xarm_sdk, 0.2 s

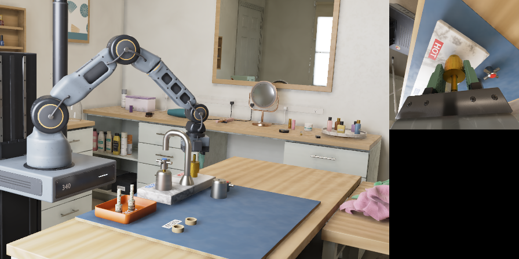R 386 377 88, 0 0 -100, 75 66 0, 39. Base. Camera 1169 -1075 470, -47 87 -15, 87 48 5
arm.set_servo_cartesian([386.3, 377.4, 88.0, 180.0, 0.3, 131.1])
arm.set_gripper_position(353)
base.move(0.0, 0.0, 0.0)

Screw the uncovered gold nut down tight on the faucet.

arm.set_servo_cartesian([386.3, 377.4, 86.8, 179.9, -0.2, 103.1])
arm.set_gripper_position(2)
